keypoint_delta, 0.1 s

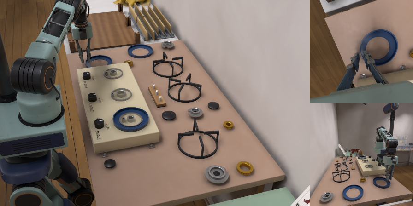R -350 924 1664, 0 100 0, 96 0 27, 18. Base. Camera 966, 0 59 81, 100 0 0

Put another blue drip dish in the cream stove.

R500513499 B500500500
